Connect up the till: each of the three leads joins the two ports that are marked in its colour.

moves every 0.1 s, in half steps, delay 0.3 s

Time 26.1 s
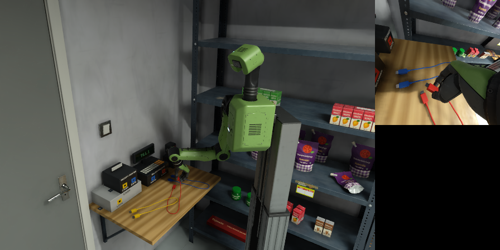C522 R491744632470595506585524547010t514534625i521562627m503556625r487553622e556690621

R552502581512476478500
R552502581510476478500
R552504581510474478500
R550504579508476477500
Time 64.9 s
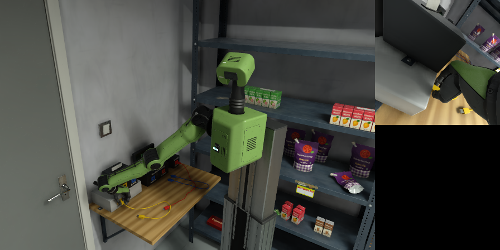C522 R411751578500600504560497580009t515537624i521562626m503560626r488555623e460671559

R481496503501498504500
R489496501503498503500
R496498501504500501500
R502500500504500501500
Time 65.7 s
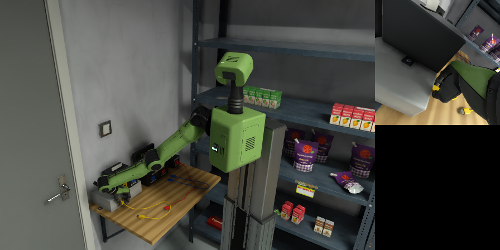C522 R411751578500600506560495580009t515536624i521561626m504560626r488555623e462673560

Rt501522491
hold
hold
R500500498
R498498500
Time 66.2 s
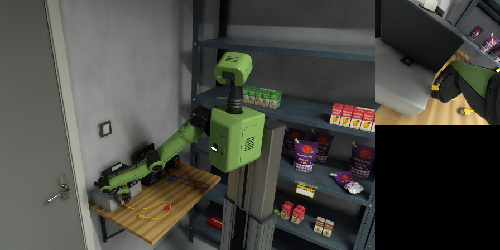C522 R411751578500600507560495580009t517535624i522560626m504558626r488554622e463674561

Rt500515495i499489496m501497498r500502500
R498498500500500500500t499501498i499499498m501505499r500509500
Rt499492500i499506499m500510500r500511499
Rt499490500i499507499m500510500r500510499
Rt499490501i500506500m500508500r500508499
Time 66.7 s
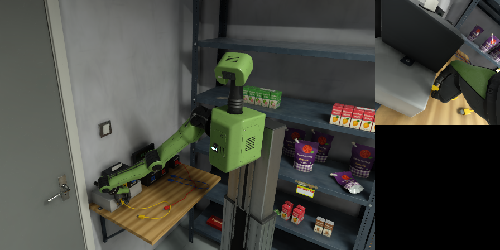C522 R411751578500600506560495580009t516535624i522561626m504558626r487554622e462673560

Rt499495501i500503500m500502500
Rt500499500
R502496499t500497500i500503500m500503500r500504500
R509470490506498500500i500504500r500504500
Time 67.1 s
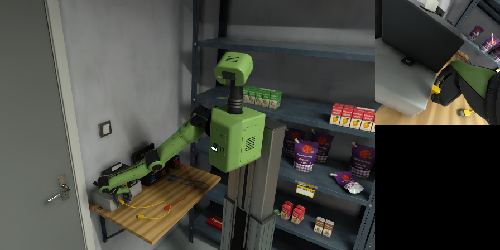C522 R411751578500600506560495580024t515528624i521567625m504567625r488565621e462673560

R517442480510494500500
R517442471507488512500
R511460466500482525500t500499500
R511470457496480532500
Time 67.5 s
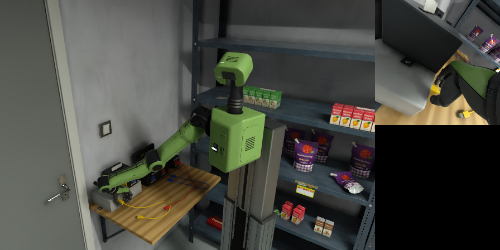C522 R411749577500600508560494580033t515523624i521571625m504571625r487571621e464675561

R516470454492480531500
R515478467495486521500
hold
hold
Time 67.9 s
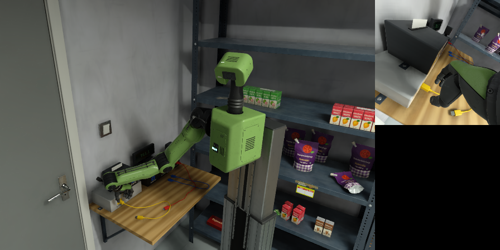C522 R413739570485598509551500586035t515522624i521572625m504572625r487572621e475682570

hold
hold
B500500501
B498500510
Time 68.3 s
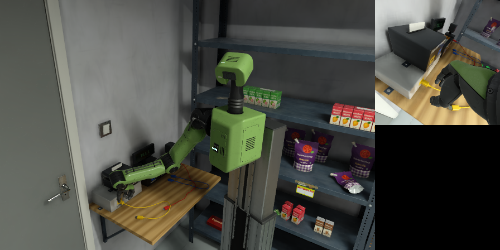C522 R415736566475597505546507589036t515522624i521572625m504572625r487572621e481684574

B494500527
R500500498 B491500546
R500498498500498500500 B489499556
R501498496 B490499554
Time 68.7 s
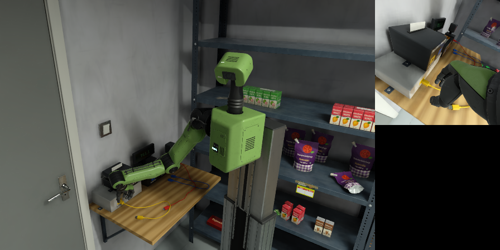C522 R415736565475597505545507589036t515522624i521572625m504572625r487572621e480684573

R500500498500500500500 B492500540
B497500519
R499502504
hold
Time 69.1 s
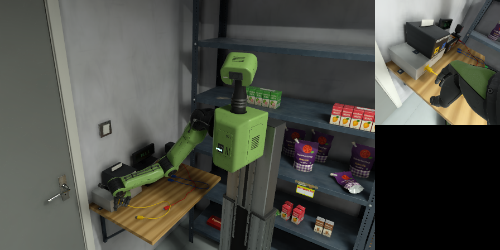C522 R414736547475597501532507595036t515522624i521572625m504572625r487572621e478684564

hold
hold
hold
hold
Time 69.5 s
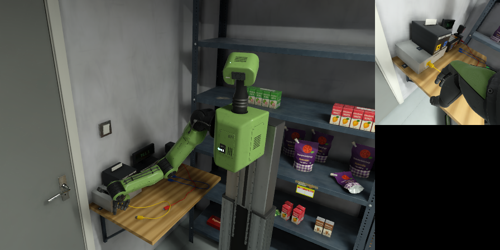C522 R414736543475597500529507596036t515522624i521572625m504572625r487572621e477684562

hold
R536516513502490499500
R575528529503482495500
R599534539504478493500
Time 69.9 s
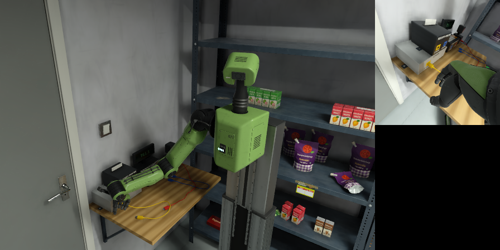C522 R414736543475597500529507595036t515522624i521572625m504572625r487572621e478684562

R598526537502480492500
R596528535503482488500
R593528532503486486500
R582526525504490484500
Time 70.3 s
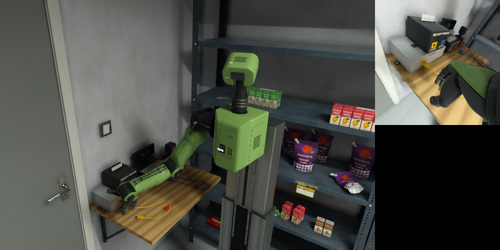C522 R426741548477597500519505598036t515522624i521572625m504572625r487572621e487687571

R565522519503496486500
R537514509502498490500
R514508501501500496500
hold
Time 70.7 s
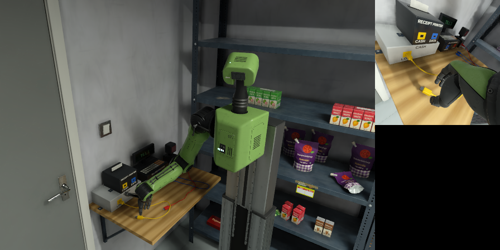C522 R445746555486599500509502600036t515522624i521572625m504572625r487572621e500688582

hold
hold
hold
R481512503503500497500
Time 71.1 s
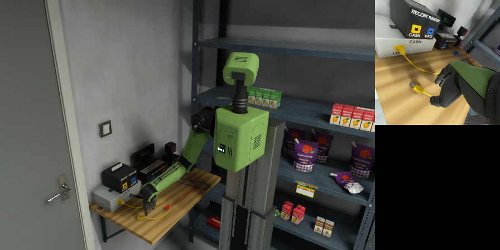C522 R450748556490599501509500600036t515522624i521572625m504572625r487572621e503688583

R462526505503502495500
R455540505
R466546504499502498500
R481538503
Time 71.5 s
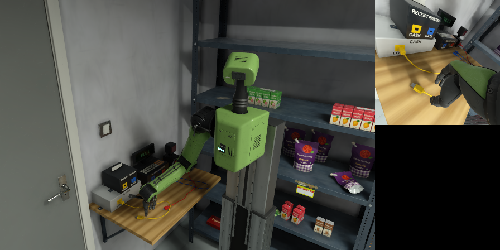C522 R450748556490599501509500600036t515522624i521572625m504572625r487572621e502688582

R491526502498500500500t500504500i500496500m500496500r500497500
R498516501t500505500i500495500m500495500r500496500
R500510500t500505500r500496500
R498504500500500500500t500504500i500495500m500495500r500496500
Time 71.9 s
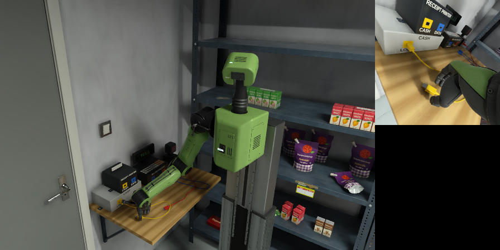C522 R442757557493600502510499599036t515522624i521572625m504572625r487572621e497689576

Rt500504500i500495500r500496500
Rt500504500i500495500m500496500r500496500
Rt500504500i500495500m500496500r500496500
Rt500504500i500495500m500496500r500496500
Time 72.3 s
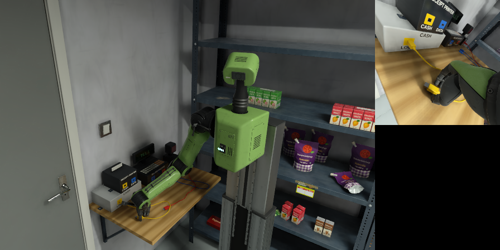C522 R442759557493600501510500599025t515527624i521567625m504568625r487568621e497690575

Rt500505500i500495500m500496501r500496500
Rt500505500i500495500m500496501r500496500
Rt500501500i500500499m500496501r500496500
R501498502i500500499m500495500r500496500
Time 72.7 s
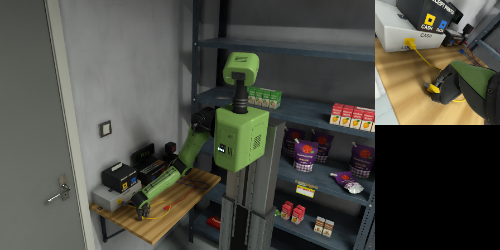C522 R441759557493600501510500599016t515530625i521561625m504562625r487563621e497690575

R502490500t500500499m500494500r500496500
R500476500502500500500t501507498i500497499m500499499r500495500
R500464500503498503500t501515496i500494498m500498498
R502446500503496505500m500499498
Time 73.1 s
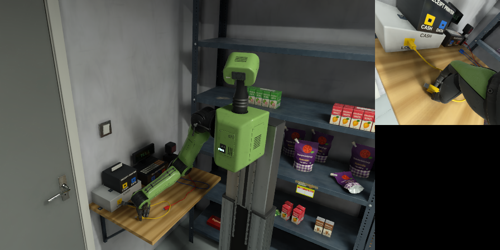C522 R442759557493600501510500599013t515531625i521559626m504559626r487559621e497690575

R502436500504496507500t501515496i500493498m500497498
R502452500t501516495i499491497
R500480500t501518494i499490497m501496498
Rt501519493i499489496
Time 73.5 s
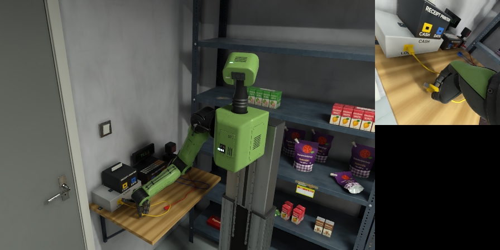C522 R442752557491600503509498600010t515533624i521560625m504557625r487554622e497688578

hold
R500496500500498502500t501516495i499490497
R503472511499492512500
R507444522499488520500
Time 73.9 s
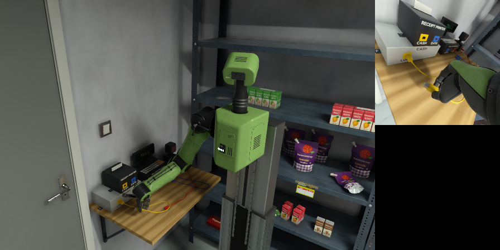C522 R442746557489599504508497600009t515534624i521560625m504557625r487554622e496687581

R512426526498484526500
R518424517496482526500
R527424507492478523500t501519493i500488496m500495498
R531428500493478519500t502521492i500486496m500494498
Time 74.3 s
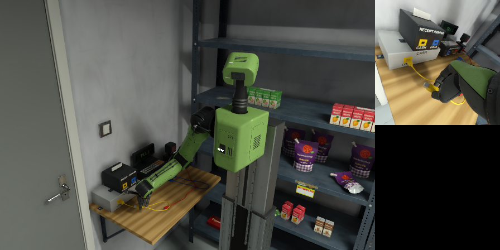C522 R442741559482598503503498600009t515534624i520560626m504557625r487554622e498685587

R523454498495486511500t502523491i500485495m500493497
R509482498r500498500
Rt502524491
R498500500
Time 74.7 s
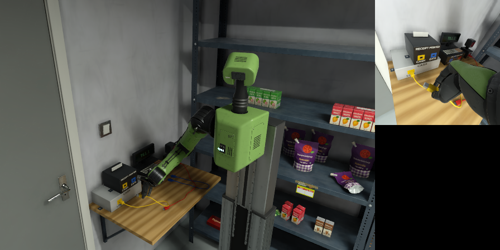C522 R446725561466594494489502599009t515535624i521560626m504557625r487554622e499674603

hold
B500500497
B498500485
B495500466
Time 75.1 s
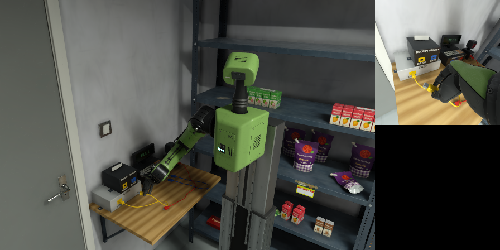C522 R447723561465593493487503599009t515535624i522560626m504557625r487554622e499672604

R501500502 B492500448
B490500441
R503500503 B490500442
B492500453
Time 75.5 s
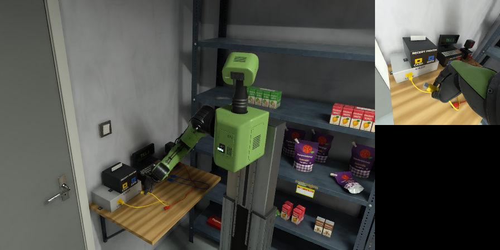C522 R448723564465593494489503599009t516535624i522560626m504557625r487554622e503672608

B496500471
hold
hold
R497500497
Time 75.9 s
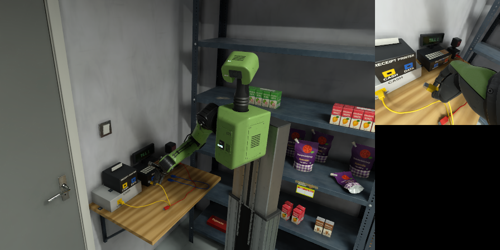C522 R459723587464593500507503600009t516535624i522560626m504557625r487554622e519672619

hold
hold
hold
hold
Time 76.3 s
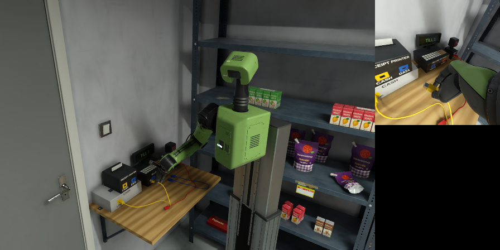C522 R460723589464593500509503600009t516535624i522560626m504557625r487554622e520672620

hold
R500490500e500490500
R500474500e500476500
R500460500e500462500
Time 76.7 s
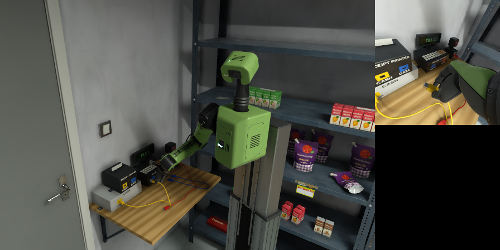C522 R460723589464593500509503600009t516535624i522560626m504557625r487554622e520673620

R500460500e500458500
R500468500e502466500
R500484500e502482500
hold
